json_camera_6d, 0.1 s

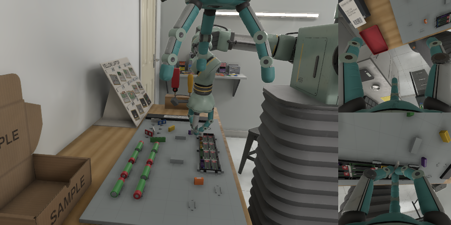R 100 62 909, -5 87 49, 39 -44 81, 2, tips 0 -10 146, 6 5 144, -6 5 144. L 65 -67 395, -3 96 27, -7 -27 96, 142, tips 0 82 147, 71 -41 147, -71 -41 147. Base. Camera 376, 3 -96 -27
{"right": {"position": [0.100, 0.062, 0.909], "rotation": [-0.921, -0.233, 0.312, 0.385, -0.436, 0.813], "gripper": 0.002, "thumb": [0.000, -0.010, 0.146], "index": [0.006, 0.005, 0.144], "middle": [-0.006, 0.005, 0.144]}, "left": {"position": [0.065, -0.067, 0.395], "rotation": [-0.997, -0.010, -0.073, -0.068, -0.272, 0.960], "gripper": 0.142, "thumb": [0.000, 0.082, 0.147], "index": [0.071, -0.041, 0.147], "middle": [-0.071, -0.041, 0.147]}, "base": [0.000, 0.000, 0.000]}

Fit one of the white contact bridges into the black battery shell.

{"right": {"position": [0.136, 0.081, 0.875], "rotation": [-0.980, -0.148, 0.130, 0.189, -0.524, 0.831], "gripper": 0.000, "thumb": [0.000, -0.002, 0.142], "index": [-0.001, 0.000, 0.140], "middle": [0.001, 0.000, 0.140]}, "left": {"position": [0.065, -0.067, 0.396], "rotation": [-0.997, -0.010, -0.073, -0.067, -0.272, 0.960], "gripper": 0.142, "thumb": [0.000, 0.082, 0.147], "index": [0.071, -0.041, 0.147], "middle": [-0.071, -0.041, 0.147]}, "base": [0.000, 0.000, 0.000]}
